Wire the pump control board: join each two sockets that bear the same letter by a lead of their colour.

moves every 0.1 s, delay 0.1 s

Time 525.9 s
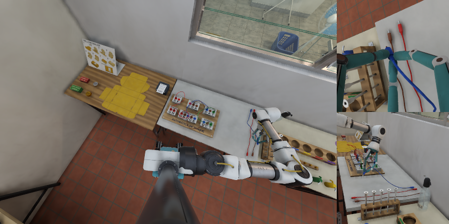C568 R678743287519586452469551580006t500487701i506504699m494504700e642655236

R486472525508467505500
R482475526507467506500e496502483
R478480526506467506500e497503486
R476483526506467507500e497503487
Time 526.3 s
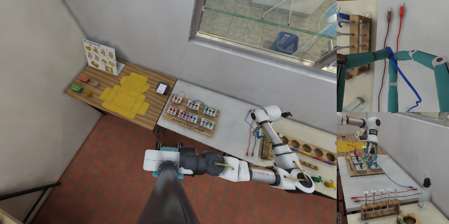C568 R675735297529591469438542566006t500487701i506504699m494504700e641655229

R473487526506467507500e497503488
R472490525505467508500e497504489
R470494524504467509500e498502492
R470496524503467509500e499501496
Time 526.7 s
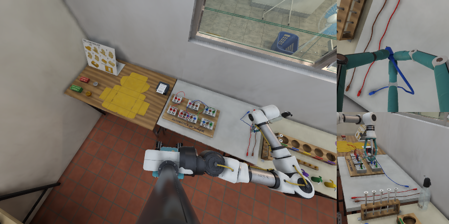C568 R667731307530594486414533540006t500487701i506504699m494504700e640656225

R469497524502467509500
R469497524502467509500
R470497524501467510500
R470498525500467510500
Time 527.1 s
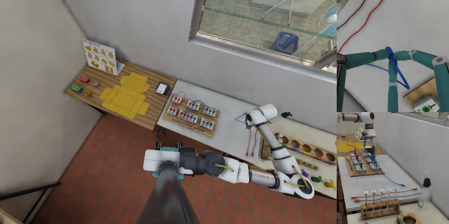C568 R656731316523597498403523505006t500487701i506504699m494504700e640656225

R470498525499467510500
R470498526499467509500
R470498526498467509500
R469498526497466509500
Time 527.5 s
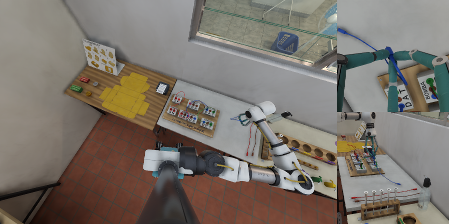C568 R646731324512599503406512468006t500487701i506504699m494504700e641655229

R469498525496466508500
R468498525495467508500
R467497524495467507500
R466497523494467507500
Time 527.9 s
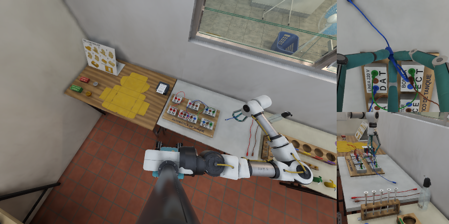C568 R636731333501600501424501435006t500487701i506504699m494504700e642654239

R465497522493467506500
R464497521493467505500
R463497519492467504500
R461497517492467504500
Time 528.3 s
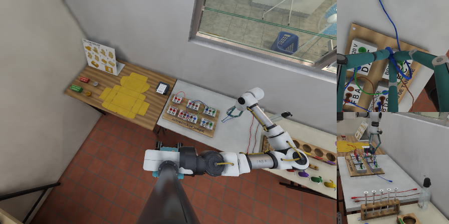C568 R624731339496600492454491412006t500487701i506504699m494504700e643653253

R460497514491467503500
R459497512491467502500
R457496509491467501500
R456496507491467500500
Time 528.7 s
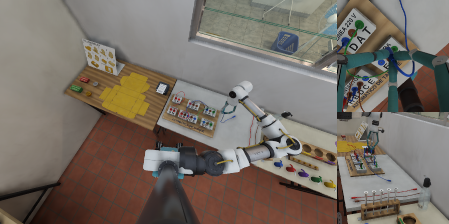C568 R612731343498598480490480402006t500487701i506504699m494504700e641652268

R454498504491467500500
R452502503491468499500
R450515502493474499500
R450531501495481499500e482496542
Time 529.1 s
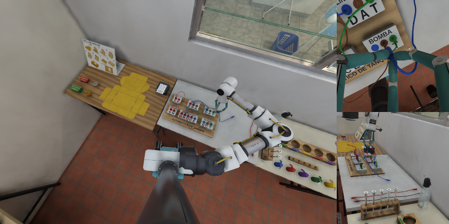C568 R598731344508596472525471408006t500487701i506504699m494504700e636652283

R461548500e484502532
R476559499499495500500e487509524
R488564492
R494561484
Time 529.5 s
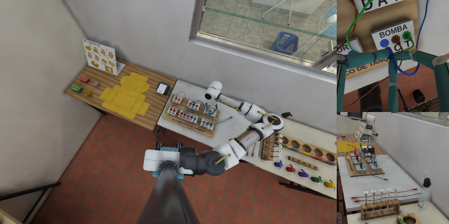C568 R587747344513594469537467413006t500487701i506504699m494504700e631653295

R495545475501500500500
R494528469
R494512474
hold
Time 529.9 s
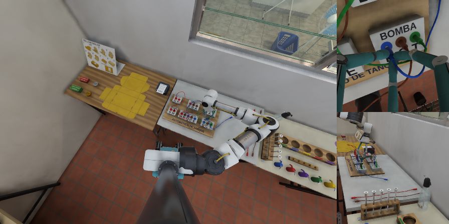C568 R585762337513594469537467413006t500487701i506504699m494504699e631659294

hold
hold
hold
hold
hold
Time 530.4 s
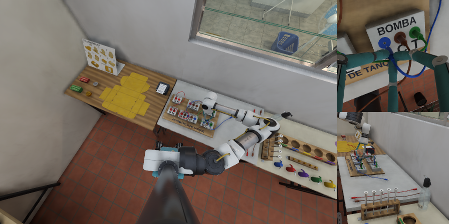C568 R584762335513594470537467413006t500487701i506504699m494504699e632660292

R500499499
hold
R500499500
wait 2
R499498499
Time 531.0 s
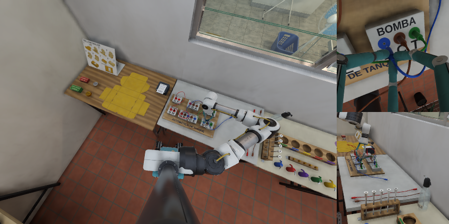C568 R585763335512594470537467413006t500487701i506504699m494504699e632660292

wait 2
R499500499
R499502499501500500500
R499504499
R499504499502500501500
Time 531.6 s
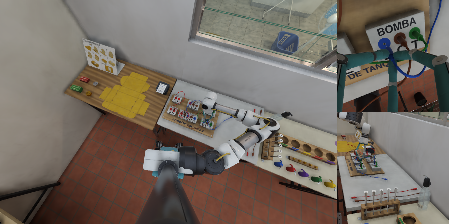C568 R585763335512595470537467413006t500487701i506504699m494504699e632660292

R498504499
R498504499
R498504498
R499503498
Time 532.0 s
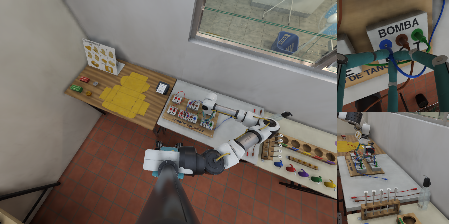C568 R585765335512595471537469413006t500487701i506504699m494504699e632661292

R499503497
R499502497
R499502498
R498502499
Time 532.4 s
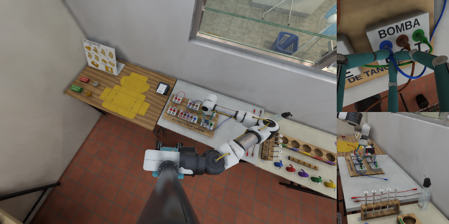C568 R585767334512595471537469413006t500487701i506504699m494504699e632662291

hold
hold
R499500499
hold
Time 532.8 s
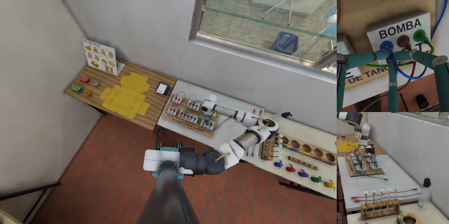C568 R585768334512595471537469413006t500487701i506504699m494504699e632662292

hold
Rt500503499i499499501
Rt500504498i499498501
R499499499502500501500i498497501
R500498498507500502500t500506498i498496500
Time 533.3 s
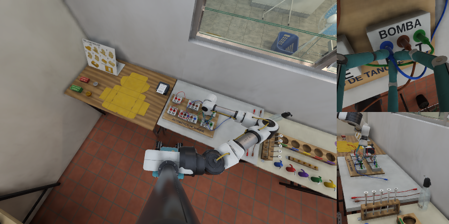C568 R585768334512595471537469413006t500486701i506504700m494504699e632662292

R500498497512500504500t500508498i498495499
R501497495514500505500t500508497
R500497495515500506500
R500497496514500506500
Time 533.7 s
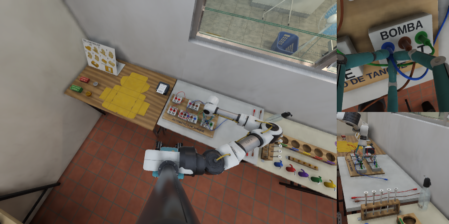C568 R585768334508598481538479410006t500486700i506504700m493503699e636662285

R499497496513500505500
R499498496511500504500
R499498497509500503500t500501501
Rt500502501
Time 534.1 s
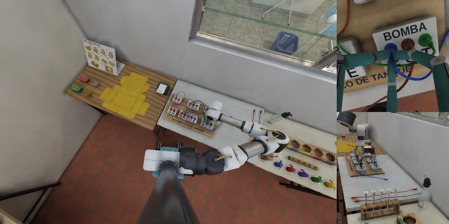C568 R585767335502600496539495408004t500488699i506503700m493502699e639661274

hold
Rt500505499
Rt500506498
Rt500507498i497497499m503496498
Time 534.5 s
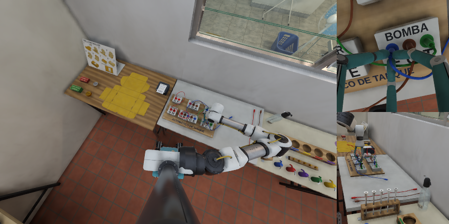C568 R584767335501600500539500408004t500487701i507502700m494500699e640661270

Rt500508497
Rt500508497
Rt500508497
Ri497496498
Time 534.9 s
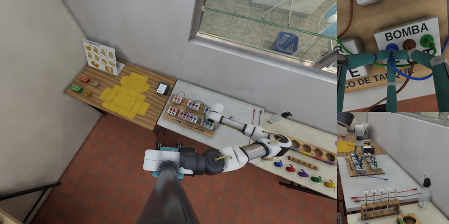C568 R584767335501600500539500408004t500489700i507502700m494501699e640661270

Ri497495498
hold
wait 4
Rt500505499
Ri498496499m503495498
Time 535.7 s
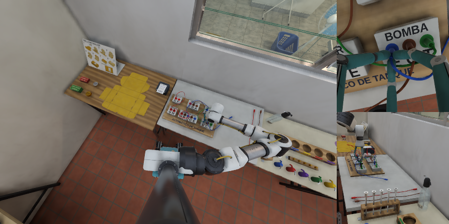C568 R584767335501600500539500408004t500489700i507502700m494501699e640661270

Rt500506499
Rt500507498m503495498
Rt500508497
Rt500508497
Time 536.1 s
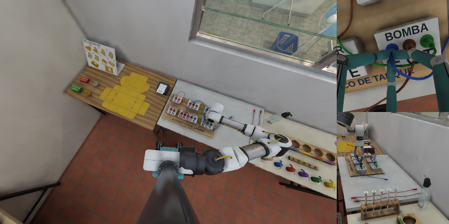C568 R584767335501600500539500408004t500488700i507502700m494501699e640661270

hold
R499499499
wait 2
Rt500506499
Rt500507498i498496499
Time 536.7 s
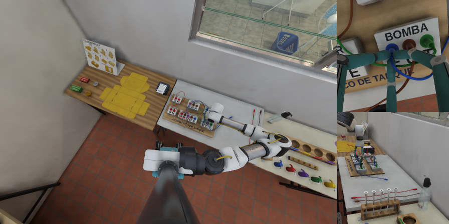C568 R584767335501600500539500408004t500489700i507502700m493501699e640661270

hold
Rt500508497
Rm503494498
Rt500508497
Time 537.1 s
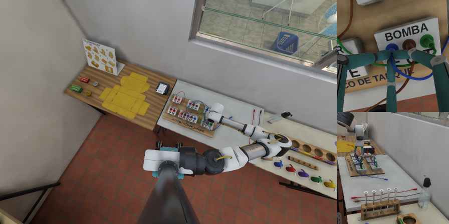C568 R585767335501600500539500408004t500489700i507502700m493501699e640661270

hold
hold
hold
R499502500
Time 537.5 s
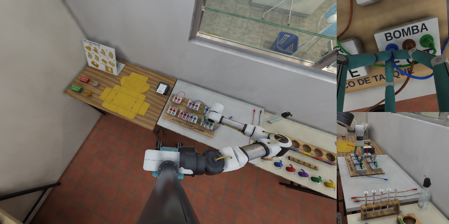C568 R585767335501600500539500408004t500491699i508503701m492498698e640661270

R499504500
R499507499
R498508498t500504500i498496499m504497498
R498509497m504496498
